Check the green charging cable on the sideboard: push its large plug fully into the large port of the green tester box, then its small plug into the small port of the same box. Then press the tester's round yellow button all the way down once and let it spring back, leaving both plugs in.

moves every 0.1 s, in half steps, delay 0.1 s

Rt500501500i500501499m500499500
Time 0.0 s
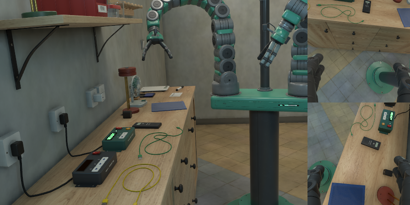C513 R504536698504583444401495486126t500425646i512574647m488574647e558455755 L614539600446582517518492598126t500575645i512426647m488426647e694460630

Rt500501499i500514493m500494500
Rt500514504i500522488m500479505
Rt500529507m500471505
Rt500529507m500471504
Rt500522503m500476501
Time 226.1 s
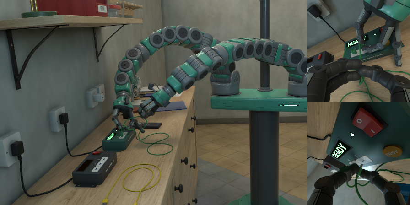C513 R461601592499571429584539538046t500492645i512603628m488508644e501515676 L481588587422562493529547583000t500507630i512497630m488498632e587530627

Rt500501499m500498501
Rt500504497m500497500
Rt500507495m500495499
Rt500509493m500494497
Rt500510493m500492495
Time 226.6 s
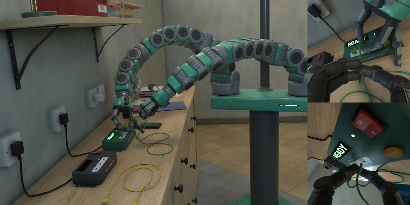C513 R461601593499571429584540538046t500493643i512603628m488508647e501515676 L481588587422562493529547583000t500507630i512497630m488498632e587530627

hold
hold
Rt500493507m500496499
Rt500490509m500493498 L499500503
Rt500490509m500490496 L498500507
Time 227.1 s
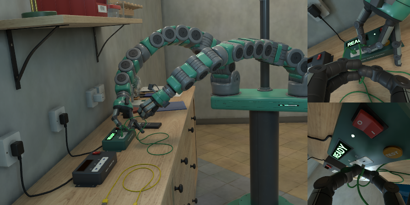C513 R461601593499571429584540538044t500495641i512603628m488509647e501515676 L481589587422562493529547583000t500507630i512497630m488498632e587530627

Rt500497504m500489495 L498498513
Rt500506497m500491495 L499496515
Rt500508494m500496497 L497494516
L496494514500502500500
Rt500505497m500506503 L498496511
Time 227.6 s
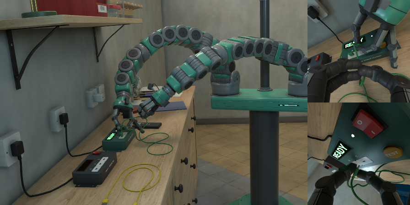C513 R461601593499571429584540538048t500488648i512603628m488502643e501515676 L481588590422562493529547583000t500507630i512497630m488498632e587528629

Rt500508495m500508505 L498496507
Rt500511493m500510506 L499498504
Rt500512491
Rt500510493m500499500
Rt500505497m500493496
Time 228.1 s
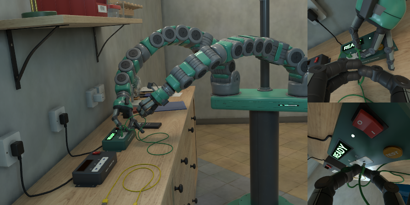C513 R461601593499571429584540538043t500498640i512603628m488514649e501515676 L481588592422562493530547583000t500507630i512497630m488498632e587527629

hold
Rt500486510
Rt500478513
Rt500474512
Rt500486505
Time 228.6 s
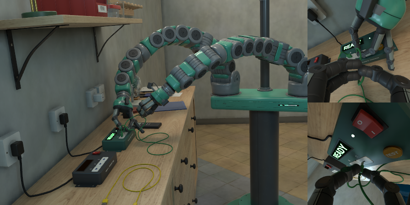C513 R461601593499571429584540538049t500491646i512603628m488510647e501515676 L481588592422562493530547583000t500507630i512497630m488498632e587527629

Rt500504498
Rt500512496
Rt500512496
Rt500507497
hold
